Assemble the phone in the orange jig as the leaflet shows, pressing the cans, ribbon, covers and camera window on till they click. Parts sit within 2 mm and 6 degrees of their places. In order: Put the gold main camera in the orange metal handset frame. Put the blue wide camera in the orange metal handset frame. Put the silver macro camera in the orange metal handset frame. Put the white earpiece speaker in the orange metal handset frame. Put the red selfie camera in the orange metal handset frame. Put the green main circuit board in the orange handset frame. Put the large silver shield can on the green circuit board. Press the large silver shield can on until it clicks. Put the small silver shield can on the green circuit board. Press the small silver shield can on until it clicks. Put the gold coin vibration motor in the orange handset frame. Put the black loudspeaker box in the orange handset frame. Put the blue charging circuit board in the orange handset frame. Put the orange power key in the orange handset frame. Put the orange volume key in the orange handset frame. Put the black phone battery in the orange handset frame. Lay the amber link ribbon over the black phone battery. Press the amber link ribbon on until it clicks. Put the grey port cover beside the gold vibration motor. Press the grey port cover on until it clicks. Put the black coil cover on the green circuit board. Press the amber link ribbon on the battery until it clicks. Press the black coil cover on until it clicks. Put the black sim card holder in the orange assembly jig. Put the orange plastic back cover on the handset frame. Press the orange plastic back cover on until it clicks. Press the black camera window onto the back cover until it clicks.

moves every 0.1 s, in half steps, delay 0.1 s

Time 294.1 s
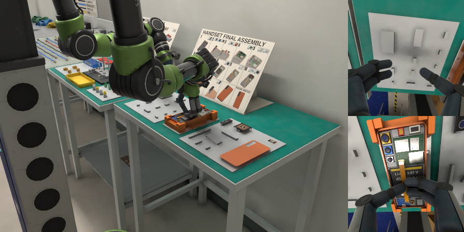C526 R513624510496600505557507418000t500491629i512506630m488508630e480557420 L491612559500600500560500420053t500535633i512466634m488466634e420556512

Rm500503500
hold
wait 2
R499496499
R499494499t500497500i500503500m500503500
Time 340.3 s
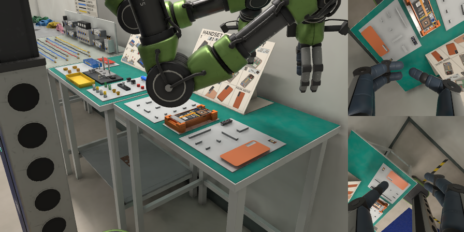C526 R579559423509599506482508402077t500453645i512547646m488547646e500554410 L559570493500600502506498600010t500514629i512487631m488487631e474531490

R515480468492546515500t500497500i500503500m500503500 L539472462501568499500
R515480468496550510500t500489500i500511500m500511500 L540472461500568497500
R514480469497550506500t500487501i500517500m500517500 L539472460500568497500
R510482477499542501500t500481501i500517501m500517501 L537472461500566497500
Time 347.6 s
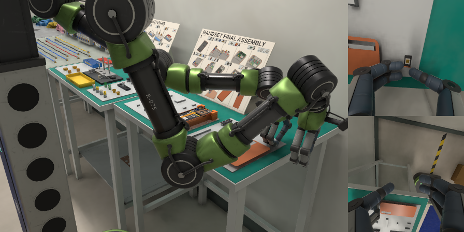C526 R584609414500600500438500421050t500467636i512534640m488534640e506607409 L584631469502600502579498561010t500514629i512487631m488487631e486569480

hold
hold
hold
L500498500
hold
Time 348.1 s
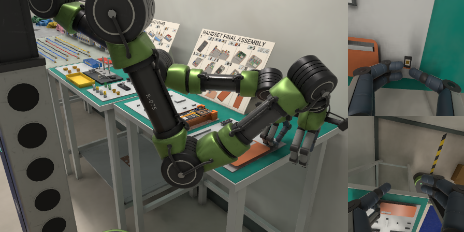C526 R584609414500600500438500421060t500461637i512538638m488537639e506607409 L584632469502600502579498561010t500514629i512487631m488487631e486569480

hold
L496500502
hold
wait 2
L494498500
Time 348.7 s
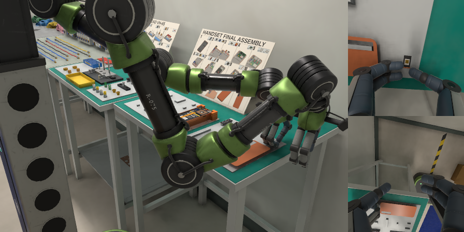C526 R584609414500600500438500421060t500461637i512538638m488537639e506607409 L584632469502600502579498561010t500514629i512487631m488487631e486568480

hold
Lt500501501
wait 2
Lt500495500i500505500m500505500
hold
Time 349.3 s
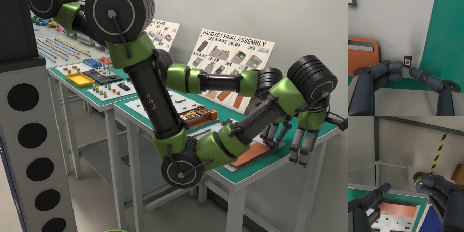C526 R584609414500600500438500421060t500461637i512538638m488537639e506607409 L584632469502600502579498561010t500514629i512487631m488487631e486569480

Lt500495500i500505500m500505500
Lt500495500i500501499m500505500
Lt500499500i500502499m500502500
Lt500498498i500504497m500500499
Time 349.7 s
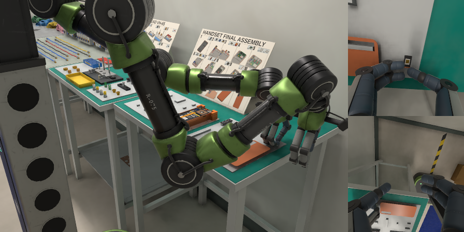C526 R584609414500600500438500421060t500461637i512538638m488537639e506607409 L584631469502600502579497561003t500511630i512489632m488492631e486569480

hold
hold
Li500504498
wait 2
L497496500
L495490503
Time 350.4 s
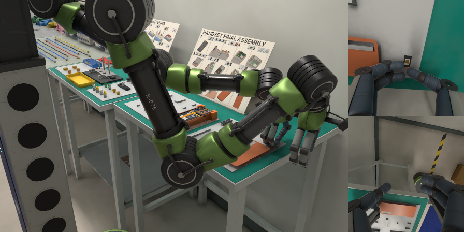C526 R584609414500600500438500421060t500461637i512538638m488537639e506607409 L584632469502600502579498561003t500510629i512488632m488492630e486569480

L486482509
L470476519
L445474534500498500500
L419474551
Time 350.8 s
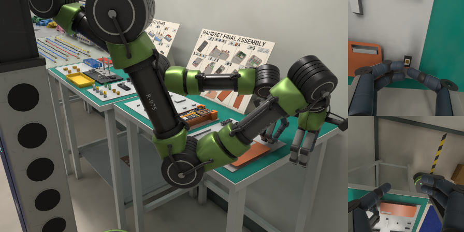C526 R584609414500600500438500421060t500461637i512538638m488537639e506607409 L582629471502600502579497562003t500511629i512488632m488492630e484572481

L403480563501498501500
L393486571501498501500
L389492573501496501500
L389494573
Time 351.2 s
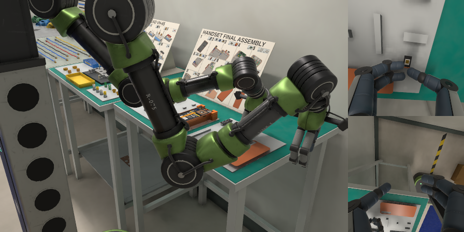C526 R583609414500600500438500421060t500461637i512538638m488537639e506607409 L566626482502600502578497563003t500511629i512488632m488492630e471588487

L389494576
L391494574503498503500
L392494573503496503500
L399496568
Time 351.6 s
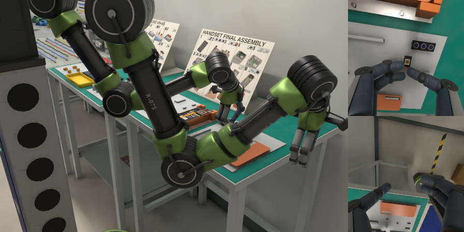C526 R584609414500600500438500421060t500461637i512538638m488537639e506607409 L548625494502600503577497564003t500511629i512488632m488492630e456600493

L418496556
L441498539
L467498522
L484498509
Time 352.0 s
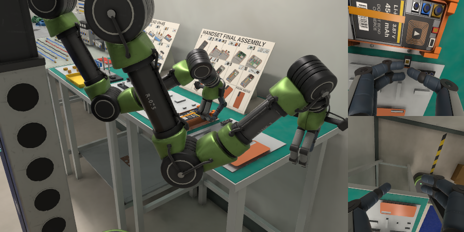C526 R583609414500600500438500421060t500461637i512538638m488537639e506607409 L535624503502600503576497565003t500511629i512488632m488492630e444606497

hold
hold
hold
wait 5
L496500504496498496500
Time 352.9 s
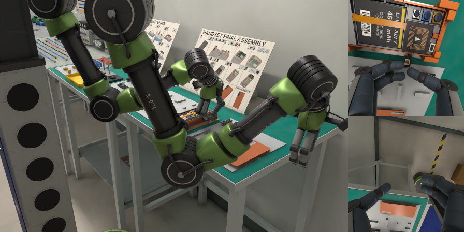C526 R584609414500600500438500421060t500461637i512538638m488537639e506607409 L534624503501600504576497565003t500511629i512488632m488492630e443606498

L495502506490498493500
L495502506490498493500
L495502503
hold
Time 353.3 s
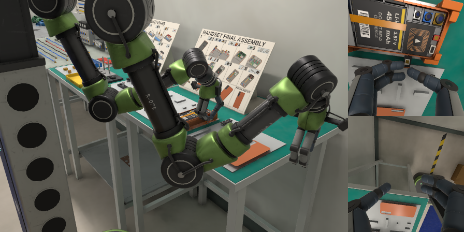C526 R584609414500600500438500421060t500461637i512538638m488537639e506607409 L534625504504600499575498566003t500511629i512488632m488492630e441607499

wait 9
L499498501
hold
hold
hold
L497500500
hold
hold
hold
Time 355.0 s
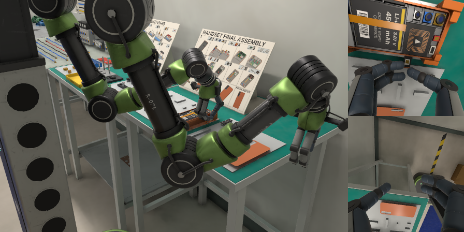C526 R584609414500600500438500421060t500461637i512538638m488537639e506607409 L534625504504600499575498566003t500511629i512488632m488492630e441607499

L496498502
L495498503
hold
hold
hold
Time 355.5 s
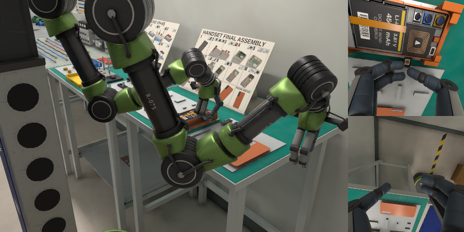C526 R584609414500600500438500421060t500461637i512538638m488537639e506607409 L534625504504600499575498566003t500511629i512488632m488492630e440607499

L497498503
L496498504
L495498506
hold
hold
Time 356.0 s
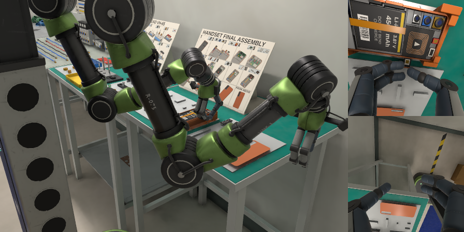C526 R584609414500600500438500421060t500461637i512538638m488537639e506607409 L533625505504600499575498566003t500511629i512488632m488492630e440607499

L496500502
hold
hold
hold
L497498500
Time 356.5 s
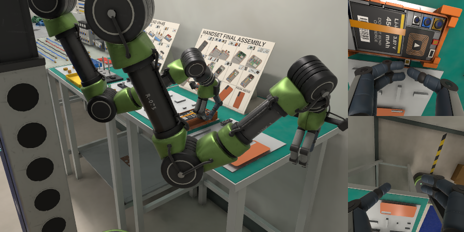C526 R584609414500600500438500421060t500461637i512538638m488537639e506607409 L533625505504600499575498566003t500511629i512488632m488492630e440607499

hold
hold
L500498500
hold
L499498499
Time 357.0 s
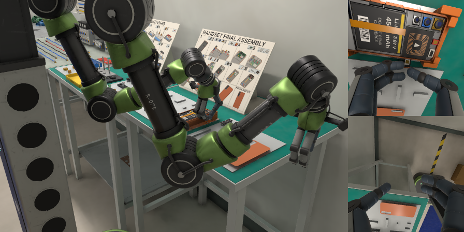C526 R584609414500600500438500421060t500461637i512538638m488537639e506607409 L533625505504600499575498566003t500511629i512488632m488492630e440607499

hold
hold
hold
hold
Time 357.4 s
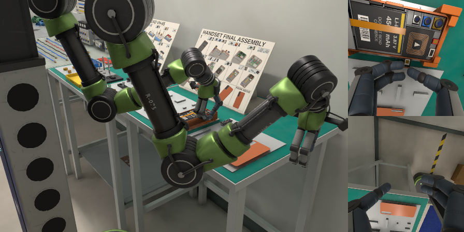C526 R584609414500600500438500421060t500461637i512538638m488537639e506607409 L533625505504600499575498566003t500511629i512488632m488492630e440607499

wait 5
L499500501
hold
hold
L497500500
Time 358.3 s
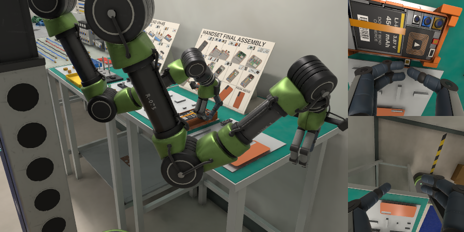C526 R584609414500600500438500421060t500461637i512538638m488537639e506607409 L533625505504600499575498566003t500511629i512488632m488492630e440607499

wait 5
L496500502
L495500503
hold
hold
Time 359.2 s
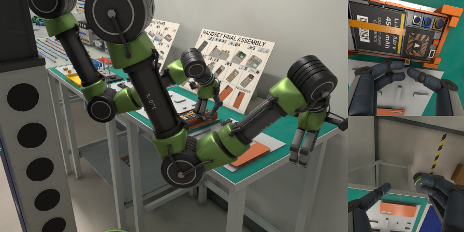C526 R584609414500600500438500421060t500461637i512538638m488537639e506607409 L533625505504600499575498566003t500511629i512488632m488492630e440607499

hold
L496498502
L496498504
L495498506
L495498506
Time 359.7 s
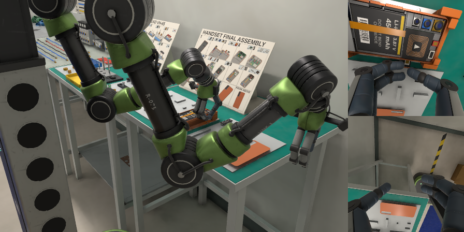C526 R584609414500600500438500421060t500461637i512538638m488537639e506607409 L533625506504600499575498566003t500511629i512488632m488492630e439608499

L493498505
hold
hold
hold
Lt500499499
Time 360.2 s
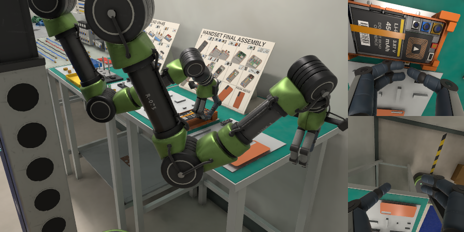C526 R584609414500600500438500421060t500461637i512538638m488537639e506607409 L532625506504600499575498566003t500511629i512488632m488492630e439608499

Lt500499500i500501500
Lt500501500i500499500m500499500
Lt500502500i500497500m500497500
Lt500503500i500496500m500496500
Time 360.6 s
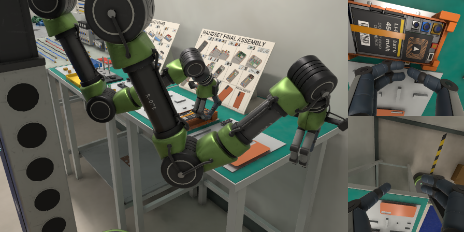C526 R584609414500600500438500421060t500461637i512538638m488537639e506607409 L532625506504600499575498566004t500511629i512488632m488492630e439608499

Lt500503500m500497500
hold
Li500498500
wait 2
L503498494
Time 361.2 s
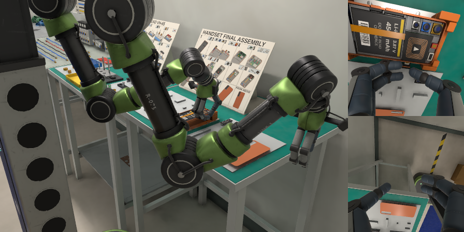C526 R584609414500600500438500421060t500461637i512538638m488537639e506607409 L532625506504600499575498566011t500514629i512485631m488489630e439608499

L507498490
L510498482500502500500i500501500m500499500
L515500481501506501500i500502500
L517506483502508504500m500498501
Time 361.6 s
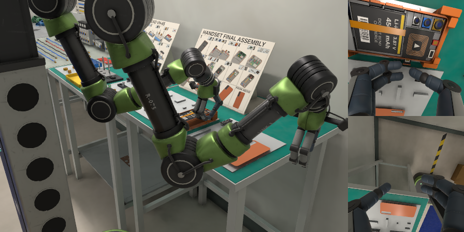C526 R584609414500600500438500421060t500461637i512538638m488537639e506607409 L533625505504600499575498566011t500514629i512484631m488488630e440607499

L519510493502508504500
L518516500502508504500i500501499
L515518508502508504500
L508514509
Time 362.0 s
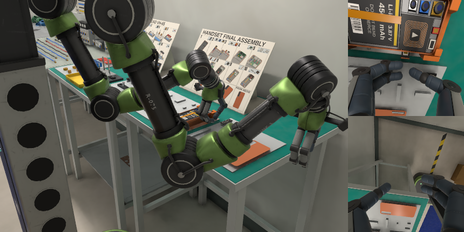C526 R584609414500600500438500421060t500461637i512538638m488537639e506607409 L536627503501600500578499562011t500514629i512486631m488487631e443606498

L500510508
L496506504
hold
hold
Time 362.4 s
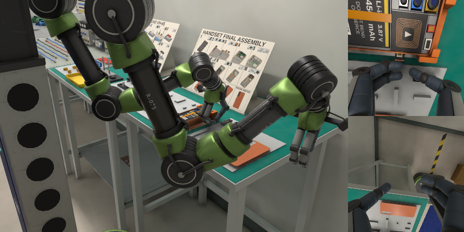C526 R584609414500600500438500421060t500461637i512538638m488537639e506607409 L538629504500600500580500560011t500514629i512486630m488487631e444606499

hold
hold
hold
L499498501
L500498500
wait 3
L497502503
L496504504
